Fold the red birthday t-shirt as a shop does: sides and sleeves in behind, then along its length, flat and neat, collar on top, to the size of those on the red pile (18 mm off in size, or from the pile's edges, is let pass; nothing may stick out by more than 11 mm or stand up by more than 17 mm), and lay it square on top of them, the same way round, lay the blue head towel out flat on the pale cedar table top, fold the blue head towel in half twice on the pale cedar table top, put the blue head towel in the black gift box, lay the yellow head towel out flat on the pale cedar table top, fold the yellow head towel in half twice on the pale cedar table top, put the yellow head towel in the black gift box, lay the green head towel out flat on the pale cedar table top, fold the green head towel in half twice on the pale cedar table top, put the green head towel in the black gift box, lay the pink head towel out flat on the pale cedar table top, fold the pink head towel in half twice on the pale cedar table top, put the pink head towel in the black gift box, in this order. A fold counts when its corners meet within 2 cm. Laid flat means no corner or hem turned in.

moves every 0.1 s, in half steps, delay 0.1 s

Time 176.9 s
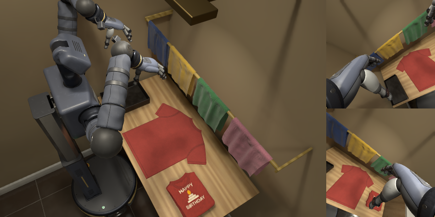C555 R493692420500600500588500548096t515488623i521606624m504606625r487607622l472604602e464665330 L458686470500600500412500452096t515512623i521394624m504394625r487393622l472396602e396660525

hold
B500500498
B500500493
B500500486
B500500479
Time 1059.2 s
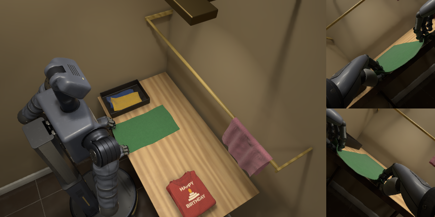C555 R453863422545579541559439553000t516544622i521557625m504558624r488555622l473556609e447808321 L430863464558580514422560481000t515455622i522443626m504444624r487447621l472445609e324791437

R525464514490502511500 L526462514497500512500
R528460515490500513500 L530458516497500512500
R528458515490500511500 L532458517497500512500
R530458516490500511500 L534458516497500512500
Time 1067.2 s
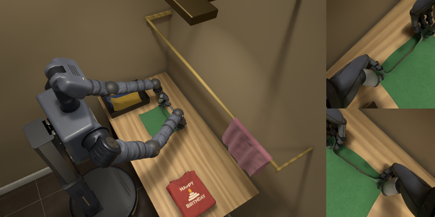C555 R537860468465593489573535558000t516545621i521558625m504558624r488555622l473556609e497793389 L513860510472593478410466472000t515455622i522443626m504444624r487447621l472446609e434785485

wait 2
R500500500501500498500 L500500500501498498500
hold
R500500500504500497500 L500500500502500496500t501494498i499507497m500501500r500499500l500498500
R502498501504500495500 L502498501503500495500t500504501i499502499m500498501r500495500l500494500
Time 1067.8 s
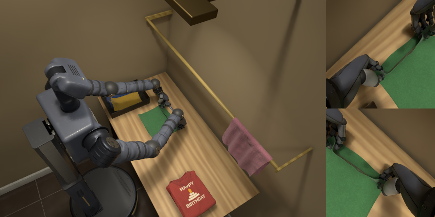C555 R537860468466593489574534558000t516545621i521558625m504558624r488555622l473556609e497794389 L513860510473594478410467472000t515455622i522443626m504444624r487447621l472446609e433786485

R502498501505500494500t501504499i500494499m500499500r500501500l500502500 L502498501503498493500t500510502i499498499m500497501r500493500l500494500
R503498504505502494500t500494502i500501500m500502501r500505500l500506500 L504498502503498493500t500513502i499496500m500495501r500493500l500493500
R504500502503502493500t499488502i500504500m500504501r500508500l500506500 L505498503503498493500t500512502i500494501m500495501r500494500l500494500
R505500503503500493500t499487502l500507500 L507498503502500492500t500506501r500496500l500495500
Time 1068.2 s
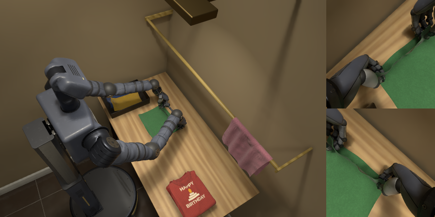C555 R537860468469595493575529559000t516543622i521558625m504559625r488556622l473558609e496795387 L513860510477595480409472470007t515463624i521442625m504441625r487441621l472440609e430788485

R507500503506500492500t500488501i500507500m500505500r500506500l500507500 L505500503502500490500t500504500i500496500m500496500r500495500l500495500
R507498503506502492500t500494501i500504500l500505500 L507500503504498491500
R507498503507502490500t500495500i500505500m500505500r500505500l500505500 L507498503505498489500t500504500i500495500m500495500r500495500l500495500
R508498506508502488500t500496500i500504500m500504500r500504500l500504500 L511496505504498486500i500497500m500497500r500497500l500497500
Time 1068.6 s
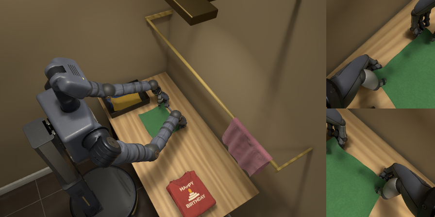C555 R539860469475597496577522559020t515529624i521564625m504564625r488564622l473567609e496796385 L515860511483597482407478469019t515470624i521436625m504436625r487435621l472433609e428790485

R510498507508502488500t500495500i500505500m500505500r500505500l500505500 L511498505504498486500t500505500i500495500m500495500r500495500l500495500
R512498508510502489500t500496500r500504500 L513498506504498486500i500497500m500497500r500497500l500497500
R513500506510502487500t500496500i500503500m500503500r500504500l500503500 L510502507505498485500t500504500i500496500m500496500r500497500l500496500
R513504506511502485500t500497500i500503500m500503500l500503500 L510504507506498483500t500503500i500497500r500497500
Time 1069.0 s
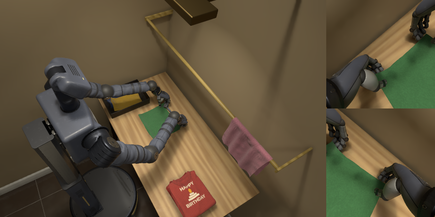C555 R542860471484599504580511559031t515524624i521570625m504570625r488571622l473572609e494798383 L518860512494599485406490467030t515476624i521431625m504430625r487430621l472428609e425793485

R511510505512502484500 L511508505507498481500t500503500m500498500
R509512504511502485500 L511512505506498483500
R507510503507502490500 L507510503503498488500
R505502503 L505502503503498495500
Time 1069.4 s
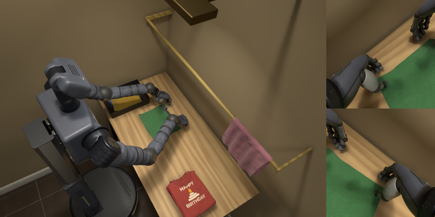C555 R544862472495599512581497559036t515522624i521572625m504572625r488572622l472575609e492800381 L521862514507599490406503465035t515479624i521428625m504428625r487427621l472426609e423795483

R502490501 L502490501
R502478501 L502480501499500502500
R500474500499500502500 L500474500498500504500
R500474500498500504500 L500474500498500504500
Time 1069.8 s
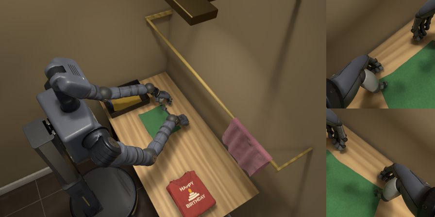C555 R545860473496599512581496558036t515522624i521572625m504573625r488572622l472575609e492800381 L521860514508599490406504465036t515479624i521428625m504428625r487427621l472426609e422795484

R498478499496500503500 L498478499498502504500
R498480499496498503500 L496480498498502504500
R495482497498498504500 L495480497500500504500
R491482496498500504500 L491484496500500504500
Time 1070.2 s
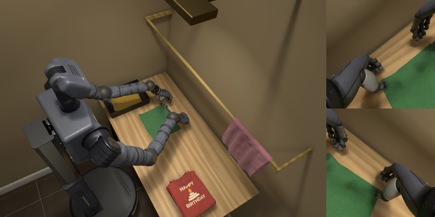C555 R545855473494599510581499559036t515522624i521572625m504573625r488572622l472575609e494800380 L521855514505599489406501466036t515479624i521428625m504428625r487427621l472426609e422795485

R488484492496500503500 L487484494498500504500
R485484493496500503500 L485484493
R484484492498500504500e504500486 L485484491498500504500
R483486490498500504500 L483486490
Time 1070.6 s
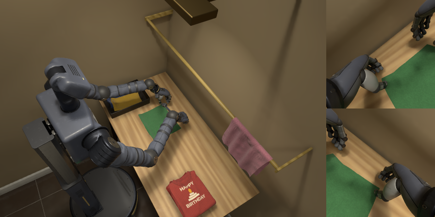C555 R542851471491599508581502559036t515522624i521572625m504573625r488572622l472575609e494800378 L518851512502599488406498466036t515479624i521428625m504428625r487427621l472426609e418796485

R483488490 L482488492498502504500
R484492492498498504500 L484492492
R487494494 L489492495499500502500
R493496497 L493496497
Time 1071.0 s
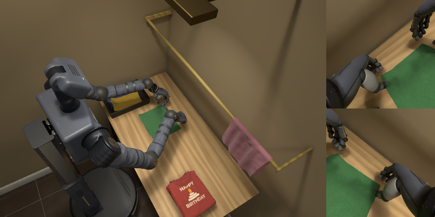C555 R539849469490599507580504559036t515522624i521572625m504573625r488572622l472575609e494801376 L515849510500599488406496466036t515479624i521428625m504428625r487427621l472426609e416798486

R496498498 L496498498
hold
hold
R499500497500498500500 L498500490
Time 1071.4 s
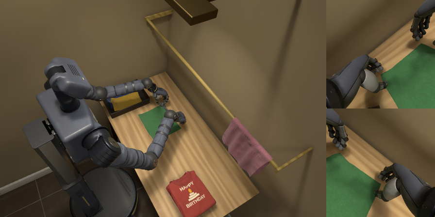C555 R538848469489599507580505559036t515522624i521572625m504573625r488572622l472575609e494801375 L514848510500599487406495466036t515479624i521428625m504428625r487427621l472426609e415798486

R499498497500494500500i500501500 L493500481499498502500r500501500
R498500495500488500500i500499500 L490500469499494502500e481508502
R497500492500484500500i500501500l500499500 L488498459500492500500t500499500i500501500m500501500e475508506
R495500491499480502500t501505499i500499500m500499500 L483500450500492500500e474516494
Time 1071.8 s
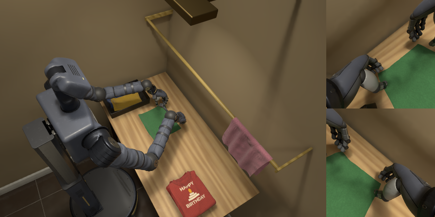C555 R537848468488599506575505565036t515521624i521572625m504573625r488572622l472575609e495801373 L512848504500599487407495463036t515479624i521428625m504428625r487428621l472426609e411800486

R495502491499478502500t500501500r500499500 L482502443497492501500r500501500l500501500e475518486
R495504491500476500500t501504500i500498500 L484502440497490501500e479518484
R495504491500476500500t500499501l500499500 L484500440500490500500i500501500e481514484
R497504492500476500500t500503500m500499500 L484502440499490502500t500499500e482516481
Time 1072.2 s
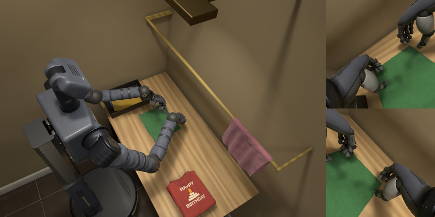C555 R536849466487599503563505577032t515525624i521571625m504572625r488572622l472574609e498799370 L509848491500599487410495456034t515478624i521429625m504429625r487429621l472427609e406804482

R497506492497476501500t500498500 L486502440499490502500r500501500e487512485
R497508492497476501500 L487504439499490502500m500501500e489512482
R499506493500476500500t500499500i500501500m500501500r500499500 L488504441500490500500i500501500l500501500
R496508494500476500500i500499500m500499500 L488504441499490502500t500495499i500503499m500502499
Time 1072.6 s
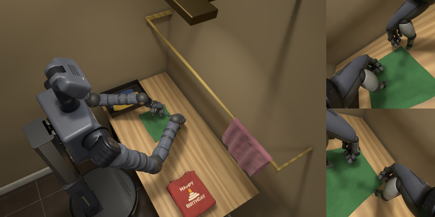C555 R536851464487599500548506587033t515523624i521571625m504571625r488571622l472573610e500798369 L506849479501599487414494449032t515477624i521430625m504430625r487429621l472427609e404807478

R496508494499476502500t500499500i500501500m500501500l500499500 L488502441499492502500t501500500i500501500m501500500r500501500
R498508495499476502500t500504499i500499500m500499500 L489504442499492502500t500496500i500502500m500501500
R499508497500476500500t500500501 L491506443499490502500t500502500i500499500m500499500
R499508497500478500500t500505499i500498500 L492506441t500501500i500499500m500501500
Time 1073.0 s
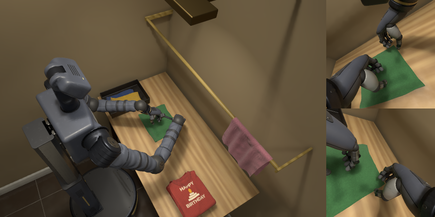C555 R535852463487599497534507594031t515525624i521571625m504571625r488571622l472573610e502796369 L504850468501599486417493444028t515474624i521432625m504430625r487430621l472427609e403809472

R499510497500480500500t500499500m500499500 L492510437500498500500
R499512497500482500500t500499500 L492516437
R498514499500482500500 L493522435
R500516500500482500500 L495528440
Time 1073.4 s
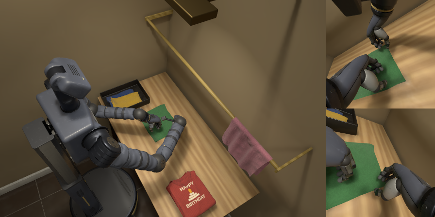C555 R535855462487599495518507598030t515525624i521569625m504570625r488571622l472573610e504795371 L502853453501599486418493443030t515476624i521431625m504431625r487430621l472427609e402812462

R500520500500484500500i500501500r500499500l500499500 L498530448
R498524499500486500500i500500501 L497530463
R498524499499490502500 L498530477
R498524499 L499526488
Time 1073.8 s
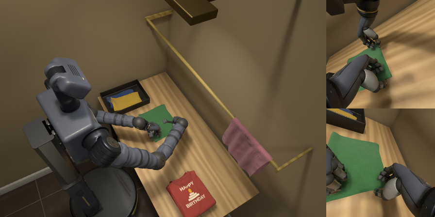C555 R535860462487599493507508599030t515524624i521570626m504570625r488570622l472572610e503794374 L502860444501599486418493443030t515476624i521431625m504431625r487430621l472427609e402813456

R500520500 L498522495
R500514500 L499512497
hold
L500500500
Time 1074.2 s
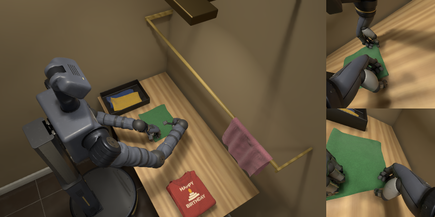C555 R535863462487599493507508599030t515524624i521569626m504570625r488570622l472572610e503794376 L502863443501599486418493443030t515476624i521431625m504431625r487430621l472427609e402813455

hold
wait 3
L500502500
R500502500 L500504500
R500504500 L500504500
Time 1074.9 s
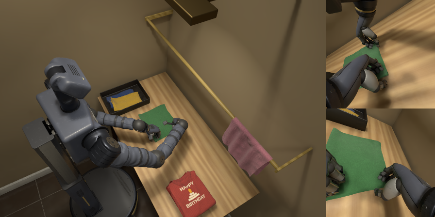C555 R535863462487599493507508599030t515524624i521569626m504570625r488570622l472572610e503794375 L501863444501599486418493443030t515476624i521431625m504431625r487430621l472427609e402813455

L500504500
L500504500
L500504500m500499500
R500502500m500500501
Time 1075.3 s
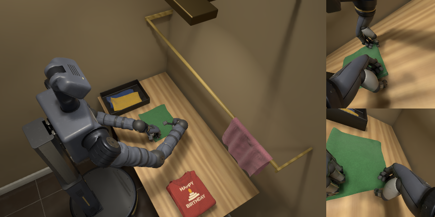C555 R535863462487599493507508599030t515524624i521569626m504569625r488570622l472572610e503794376 L502864444501599486418493443030t515476624i521431625m504432625r487430621l472427609e402813455

L498504499
R500502500
Lm500498501
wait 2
R500504496500500500500 L498504499
R499504488 L498504495498502499500m500498502
R499504478500504500500 L493504490500506500500
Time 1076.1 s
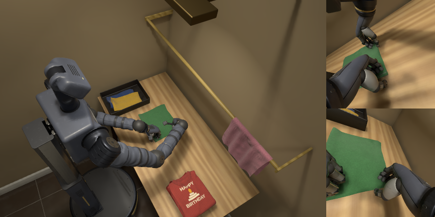C555 R535863462488599494507507599030t515524624i521569626m504569625r488570622l472572610e503794375 L501864443501599486418493443030t515476624i521431625m504431625r487430621l472427609e402813455

R502504468500506500500 L492504485499510502500
R502504459499508502500m500501500 L490506480499514502500
R500504452499508502500 L488506479499516502500m499499501
R499504446500510500500 L484504477499516502500
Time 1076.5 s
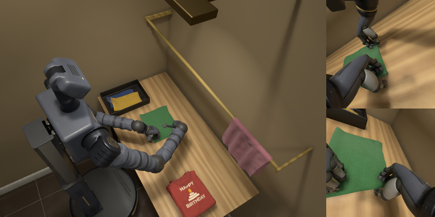C555 R535863455487599495511507599030t515524624i521569626m504570625r488570622l472572610e502797365 L500864440501599486414494450030t515476624i521431625m504430625r487430621l472427609e400814456

R497506446498510499500 L482506476499516502500
R494506446497510501500 L482506478499518502500m500499501
R491506447499510502500 L481506480497518501500
R489506448499510502500m499499501 L480506482497516501500
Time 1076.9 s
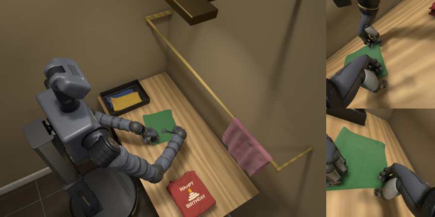C555 R534863444487599496519507598031t515524624i521569626m504570625r488569622l472572610e500799353 L497864436499599487408493460030t515476624i521431625m503430625r487430621l472427609e397814458

R486506449497510501500 L479506484499516502500
R483506450497510501500 L479506484499518502500m501500501
R482508450499510502500 L477506483499518502500
R479506450499510502500m500500501 L476506485499516502500
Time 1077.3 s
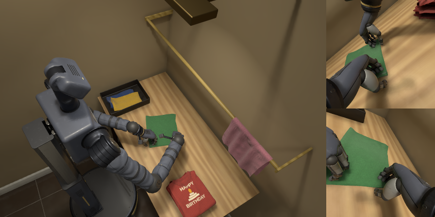C555 R531863435487599497526506596030t515524624i521569626m503569625r488569622l472572610e497800342 L493864432497599487404494472030t515476624i521431625m504431625r487430621l472427609e394814461

R476506451497510501500 L476506485499516502500
R476506451497510501500m501500501 L475506486499518502500
R474506451499510502500 L475506486499518502500
R472506452499510502500 L475506488499518502500
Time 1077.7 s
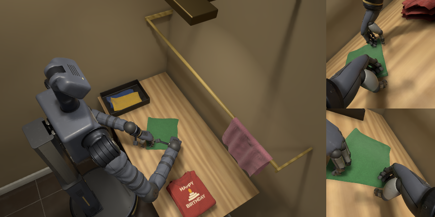C555 R527863425487599498533506594030t515524624i521569626m504569625r488569622l472572610e493799330 L488864429496599487401494484030t515476624i521431625m504431626r487430621l472427609e391814464

R471506453497510501500 L473506487499518502500
R468506454497510501500 L475506488499516502500m499499500
R467506458499510502500 L474506490499516502500
R464506459498510504500 L474506490499518502500
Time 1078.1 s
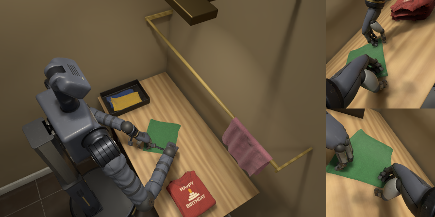C555 R521863417487599499539506592030t515524624i521569626m504569626r488569622l472572610e489798323 L484864427494599488400494495030t515476624i521431625m504431625r487430621l472427609e389813466

R463506461498510504500 L472504494499518502500m500499501
R460506462499510502500 L471504495499518502500
R458506463497510501500 L471506495499518502500
R457506464497510501500m500501500 L471506495501518503500
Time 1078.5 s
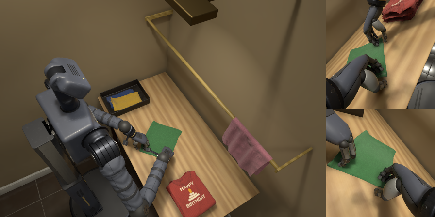C555 R514863409487599500545506589030t515524624i521569626m504569626r488569622l472572610e483797314 L478864426493599488400494507030t515476624i521431625m504430625r487430621l472427609e386812470

R456506466499510502500 L470506497501518503500
R455506468499510502500m499501500 L471506500499518502500
R454506470497510501500 L471506502499520502500
R453504474497510501500 L471506502499520502500
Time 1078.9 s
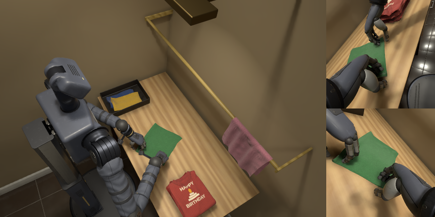C555 R504863401487599501552506585030t515524624i521569626m504570625r488569622l472572610e472795306 L472864425491599490403494522030t515476624i521431625m504430625r487430621l472427609e383810477

R453504474499510502500m500500501 L472506503501518503500
R452506475499510502500 L472506503501518503500
R451506477499510502500 L471506504499518502500
R449506481499510502500 L471506506499518502500
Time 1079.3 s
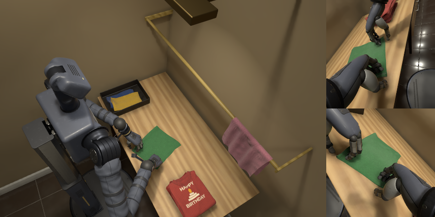C555 R496863397487599502558506581030t515524624i521569626m504570625r488569622l472572610e464794302 L467864425490599491406494534030t515476624i521431625m504430625r487430621l472427609e382809481

R448506484499510502500 L472506509501518503500
R447506486497510501500r500501500 L472506509501518503500
R444506487497510501500m501500501 L471506511501518503500
R448506489499510502500 L473506511501516503500
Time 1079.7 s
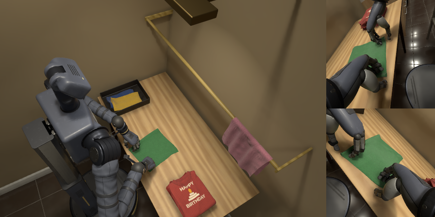C555 R484863393487599503564506576030t515524624i521569626m504569625r488570622l472572610e448794300 L461864427489599493412494547030t515476624i521431625m504430625r487430621l472427609e380805487

R453506491499508502500 L475506511499514502500
R463506494499506502500 L481504509499512502500m500500501
R473506496499506502500 L485506508501510503500
R481506498 L491506505501506503500
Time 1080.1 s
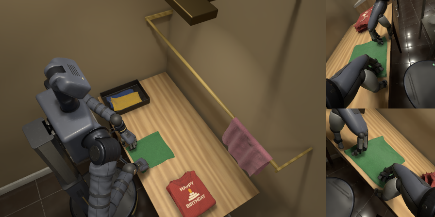C555 R476863392487599504568506573030t515524624i521569626m504569625r488570622l472572610e438792300 L457864428488599494417494555030t515476624i521431625m504430625r487430621l472427609e379803491

Ri500500499
L496506503
Rm499501502
hold
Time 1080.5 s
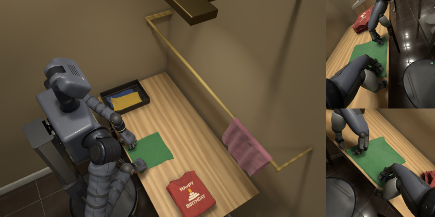C555 R474863392487599504569506572030t515524624i521569625m504569625r488570622l472572610e436792300 L456864429488599494418494557030t515476624i521431625m504431625r487430621l472427609e379802492

R496502498 L496502503
R497498496m500502501 L496498503
R499492497 L499490502
R500486500 L500484500
R500484500501500498500t500499500i500501500m500501499r500501500l500502500 L500482500500494496500t500501500i500499500m500499500r500499500
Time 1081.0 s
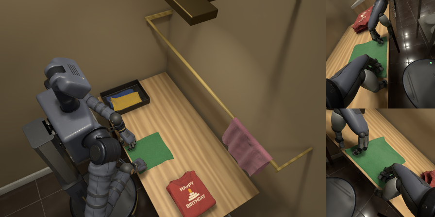C555 R474862392487599503569507572031t515524624i521569625m504570626r488570622l472572610e436792299 L455863429487599494418493557030t515476624i521431625m504430626r487430621l472427609e378802492

R498488499503502493500 L500488500501482489500m500499499
R498494499505504489500t500498500i500503500m500502499r500502500l500503500 L496492498501476487500t500502500i500498500m500498499r500498500l500498500
R498494499505504489500t500498500 L495494497502474486500
R501496498507502490500t500497500i500503500m500502500r500503500l500502500 L497496496502472486500t500502500i500498500m500498500r500498500l500498500
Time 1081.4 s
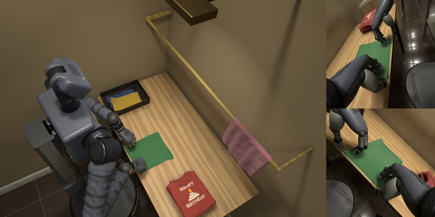C555 R474860392492600506570501571034t515523624i521571625m504572625r488572622l472574610e431790299 L456860429495600493411498546033t515477624i521429625m504429625r487429621l472427609e370804488

R502496496508502488500r500502500 L500496496502472486500r500498500
R502498496506504487500t500497500i500502500m500502500r500503500l500502500 L501496494500474485500t500502500i500498500m500498500r500498500l500498500
R501498498505504489500 L498498495502474486500r500498500
R501498498505502489500t500497500i500502500m500503500r500502500l500503500 L497498496502474486500t500502500i500498500m500498500r500498500l500498500
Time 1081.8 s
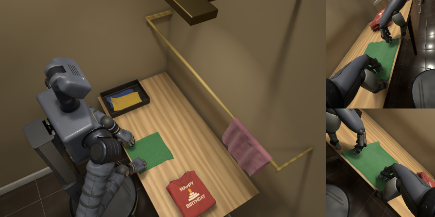C555 R474859391500599510571493570038t515520624i521574625m504573625r488574622l472576610e426788299 L456859428505600494405507529036t515479624i521427625m504427625r487427621l472425609e363806481

R501498498506502487500 L498498495502474486500
R501498498506504487500t500497500i500503500m500503500r500502500l500503500 L499498493502474486500t500502500i500498500m500498500r500498500l500498500
R502500496507504490500 L498500495502474486500
R502500496507502490500t500498500i500503500m500502500r500503500l500502500 L498500495502474486500t500503500i500498500m500498500r500498500l500498500
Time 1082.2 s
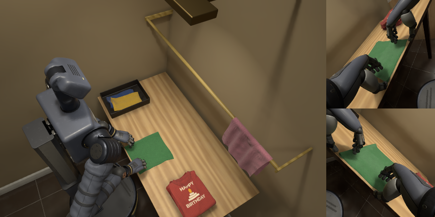C555 R475858391509598515572483567045t515517624i521576625m504577625r488577622l472579610e416786302 L456858427518598498402518508041t515481624i521425625m504425625r487424621l472423609e351808464

R501500498506502487500 L498500495502474486500
R501500498506504487500t500497500i500502500m500502500r500503500l500503500 L500500496502474486500t500503500i500498500m500498500r500498500l500498500e468494421
R501500498505504489500 L499500497502472486500
R498502499505502489500i500502500m500502500r500502500 L498502499501476487500i500498500r500498500l500498500
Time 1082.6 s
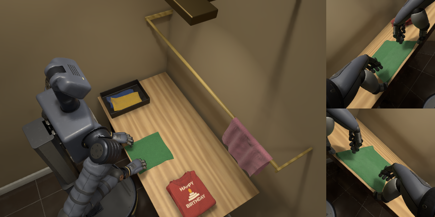C555 R476858390518596519572474565049t514515624i521579625m504579625r487580622l472582610e408784306 L456858426528596504405528489046t515484624i521423625m504423625r487422621l472421609e344807447

R500506500504502491500 L499506497501480489500i500499500m500499500
R498516499503502495500 L499516497501488494500
R500528500 L498530499501494498500
R500534500 L499534502
